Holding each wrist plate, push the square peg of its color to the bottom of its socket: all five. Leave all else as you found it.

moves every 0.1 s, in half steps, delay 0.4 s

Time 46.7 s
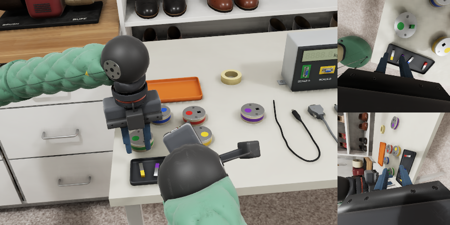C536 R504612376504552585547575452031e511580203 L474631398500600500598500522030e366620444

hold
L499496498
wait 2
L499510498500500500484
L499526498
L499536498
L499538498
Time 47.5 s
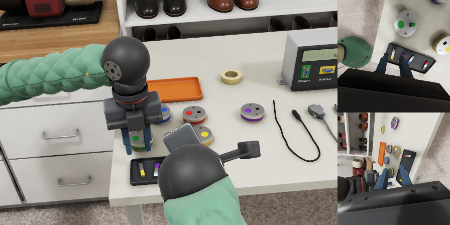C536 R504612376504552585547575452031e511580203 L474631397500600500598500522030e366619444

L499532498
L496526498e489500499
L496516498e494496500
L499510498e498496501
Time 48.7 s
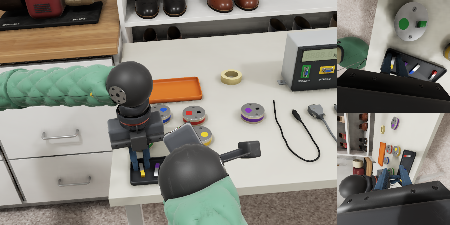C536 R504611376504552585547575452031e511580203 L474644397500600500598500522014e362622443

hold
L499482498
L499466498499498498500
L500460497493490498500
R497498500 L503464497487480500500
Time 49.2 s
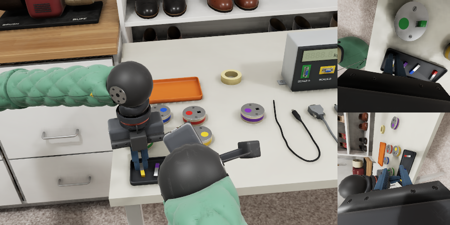C536 R504611376504552585547575452031e511580203 L474644397500600500598500522007e362622444

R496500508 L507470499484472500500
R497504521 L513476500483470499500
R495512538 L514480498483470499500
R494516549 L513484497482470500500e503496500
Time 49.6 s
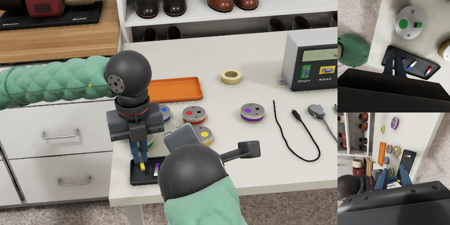C536 R504611376504552585547575452031e511580203 L475638397501600496596500527007e363622444

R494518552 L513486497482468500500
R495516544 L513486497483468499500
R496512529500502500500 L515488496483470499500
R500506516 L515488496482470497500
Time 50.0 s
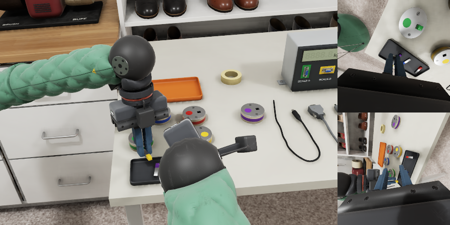C536 R504614382503552585547575452031e511581208 L478634397503599484588505548007e365623443

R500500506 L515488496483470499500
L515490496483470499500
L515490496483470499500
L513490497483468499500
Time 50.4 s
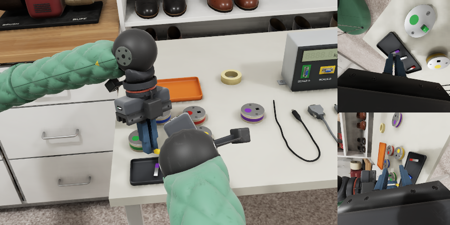C536 R503618391504553585546574452031e509584218 L481632397508596472574513566007e364624443

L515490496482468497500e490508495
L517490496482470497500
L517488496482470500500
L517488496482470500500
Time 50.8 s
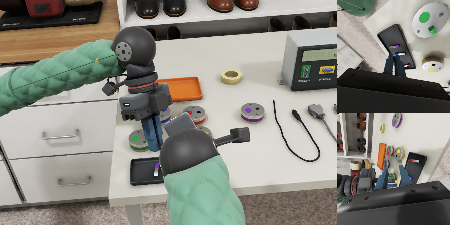C536 R504618392504552585546575452031e509584219 L485630396517591463557522579007e363628442

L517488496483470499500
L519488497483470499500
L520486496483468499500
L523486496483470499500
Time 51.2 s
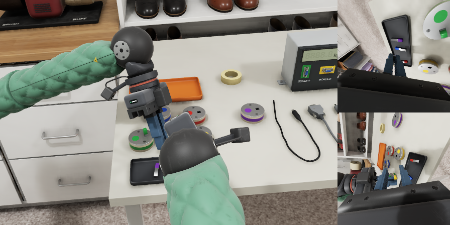C536 R504618392504552585546574452031e509584218 L489628396527585456538533587007e361630441

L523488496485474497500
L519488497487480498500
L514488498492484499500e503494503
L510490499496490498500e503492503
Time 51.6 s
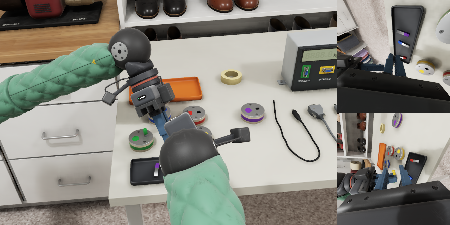C536 R504618392504552585546574452031e509584219 L494626395538579452517545588007e359634440

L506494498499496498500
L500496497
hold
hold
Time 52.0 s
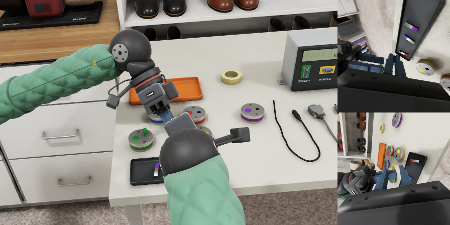C536 R504618392504552585546575452031e509584219 L498625395546575452505552585007e359635439

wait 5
R490494495504498502500 L493490498496502501500
R484488490510496502500 L485484497490506501500
R476482481518492503500 L476478497483512499500
R467478476525490505500 L468472496477516498500
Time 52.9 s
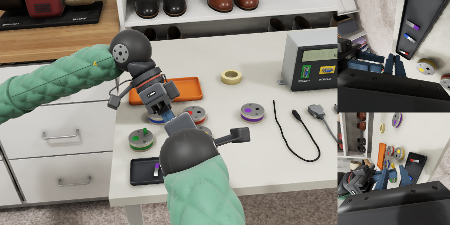C536 R504618392504552585546575452031e509584219 L499625395546575452504552585007e359634439

R462476474529488507500 L464466494475518498500
R458472472531486508500 L462466495472520498500
R457472471531486508500 L462464495472520498500
R457472474532486507500 L462466495470520499500
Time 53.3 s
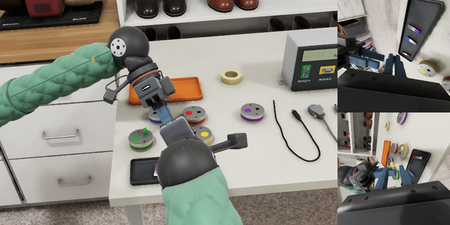C536 R500616389499544590546580461031e510588215 L495622395543569442510560579007e359637438

R455468481532488507500 L461466494472520498500e498520491
R451468489531488508500e502494496 L461466497472520498500e499516493
R457472508531486508500e506416519 L462466495472520498500
R468476524529488507500e503392544 L464466494473518499500
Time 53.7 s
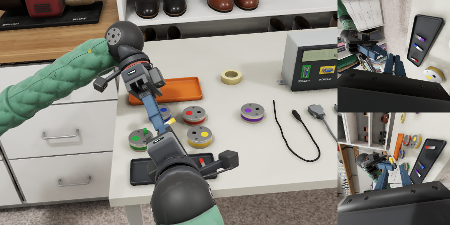C536 R492610383488522597544588485031e511603205 L487615394535555424521575563007e357644436

R475482529525488505500e500410552 L468470496476516499500
R484488524519492504500e496452548 L473478496480514498500e509518495
R487490516514494504500e498480538 L482482497486510499500
R492488509510496502500e496490529 L486482496492506499500e503500497
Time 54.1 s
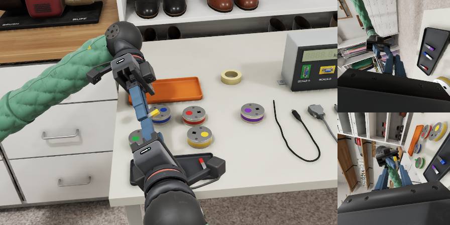C536 R484604383478498598539591510031e511605203 L479608393523536410530586542007e357648433

R494496502506498500500e497498521
R496494501e497494518
Re499494514
hold
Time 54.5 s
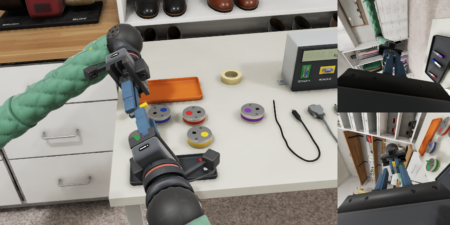C536 R481602388473485595535590524031e511594211 L474604393515524404534590527007e357652432

hold
hold
hold
hold
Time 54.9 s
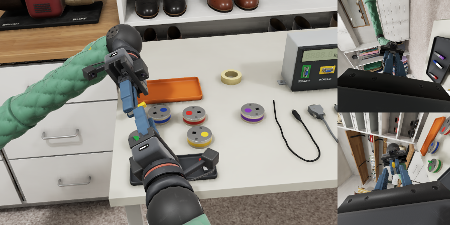C536 R480602389473483595535590526031e510594213 L474603393514523404534590526007e357652431

hold
R495494510500496500489
R492492522500494503500
R491490526
R489492525500496500500
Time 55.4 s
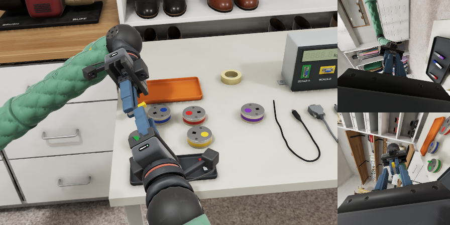C536 R481602389473483595535590526031e510594212 L474603393514523404534590526007e357653432

R493492516500498500500
R494494508
hold
R497496500
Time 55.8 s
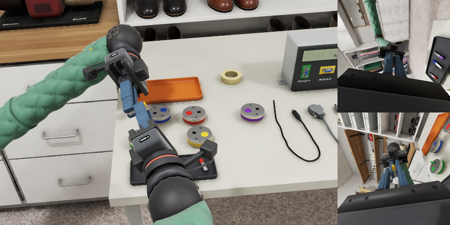C536 R479601394470483594533590527020e509589217 L474603393514523404534590526007e357653432

R497496500500500500480
hold
hold
hold
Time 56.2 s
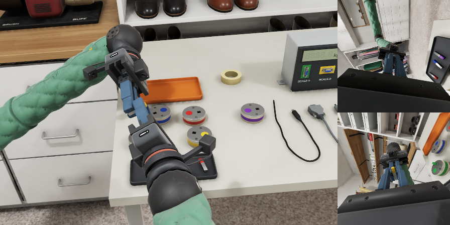C536 R479601396469483594533590527020e509587220 L474603393514523404534590526007e358653432

hold
hold
L499496498500500500513
hold
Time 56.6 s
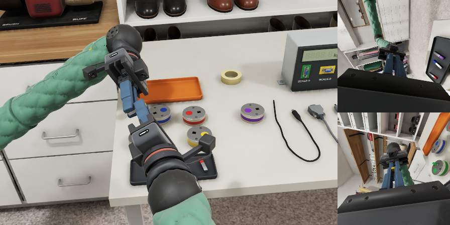C536 R479600396469483594533590527007e509587221 L474603393514523404534590526007e357653432

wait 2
R496496498 L495494507
L494492521
L493492532503506495500
L497492537507516486500
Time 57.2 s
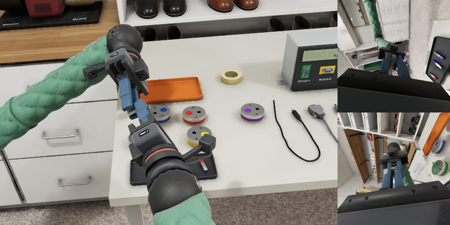C536 R479600396469483594533591527007e509587221 L474603393514523404534590526020e358653432

L503498534509524482500
L511506525509528479500
R503498497500500497500 L516512516510528478500
R509498498499502493500 L517514511512528477500
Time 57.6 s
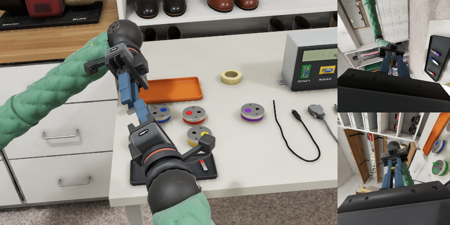C536 R479600396469483594533591527007e509587221 L473602399512524404537589527020e358653432

R520498499499502483500 L515514508512528480500e538460520
R533498498498504476500 L515512506512528480500
R541498499495506470500 L515512506510526478500e532452520
R546502498496506467500 L514512507510526478500e524442522
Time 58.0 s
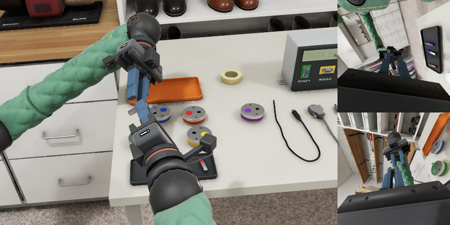C536 R480601396469484594534590527007e509587221 L476605404496530405556580523020e367648436

R547500500497506466500 L514514507512528477500e525434523
R547500500497506466500 L515514506512528480500e530440519
R548502501494508465500 L515512506512526480506e527430519
R547500500496508467500 L514512507510526478500e517416520
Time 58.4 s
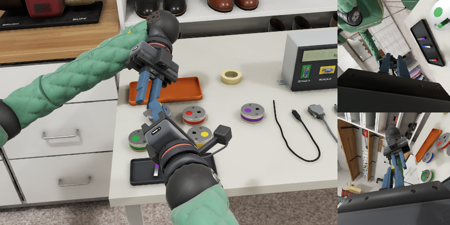C536 R488601397470492595552582523007e508578221 L480608406483539409572568515020e375639440

R544500499496506467500 L512512508510526478513e516410518
R547502500496506464500 L514512507513528478500e521410516
R547500500497508466500 L515512506513528478508e523420512
R547502500496508467500 L518512506510528478500e528430508
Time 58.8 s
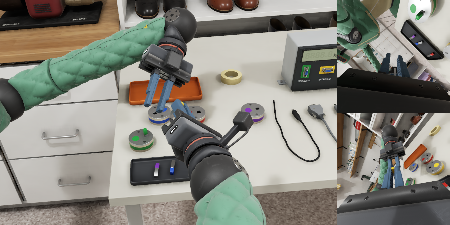C536 R499602397474502596572567518007e506567222 L484612408472550418584554504021e379626444

R547502500496506467500 L516512507510526478507e528442505
R545502501496506467500 L515512508510526478500e528456502
R545502501496506467500 L516512507512528480507e533466501
R544502499497506466500 L518510509512528480500e530470501
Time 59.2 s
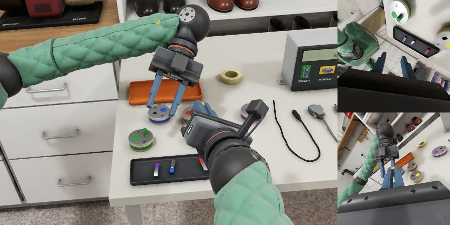C536 R510603397480510597588546513007e504561223 L487616410465561430591540489041e382609447

R541502499497506469500 L519512507512528477508
R534502500496506474500 L519514507510526478500
R526498499497506481500 L519512507510526478507
R517498499500504487500 L521512509510528478500
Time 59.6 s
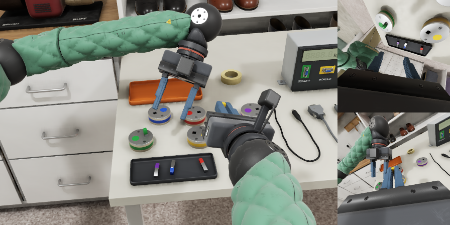C536 R521604398488518598597522508007e503557224 L492619412462572442592527472055e387600448

R509498498501502492500 L521512509512528480507
L523514509512526477500
L526514509510526478508
L527514511512526480500
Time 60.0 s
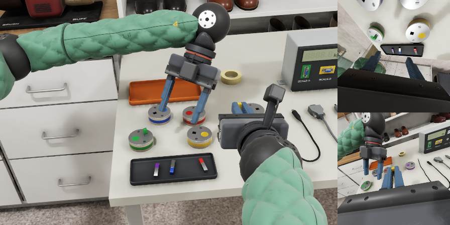C536 R528605398495521598600505504007e503557225 L496623414464582456588515455070e391597448

L528516508512526480500
L525516508509522482500
L522512508507516486500
L517506504505510490500
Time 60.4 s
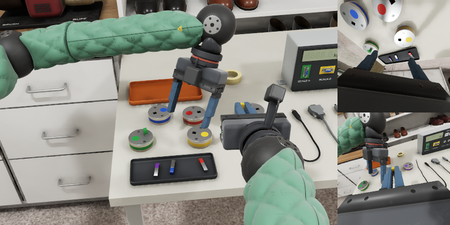C536 R529605398496521598600503503007e503558225 L502627417470591470579505438085e393595448

L508502501502506493500
hold
hold
hold
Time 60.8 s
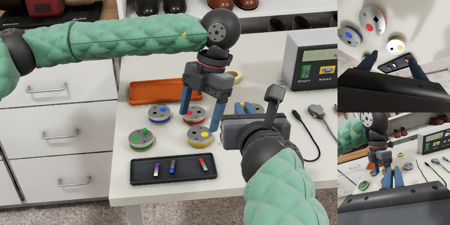C536 R529605398496521598600503503007e503558225 L508631419477595479569501428085e396594448

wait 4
L497510497500500500493
L496526495
L496534495501502502500
L497536497
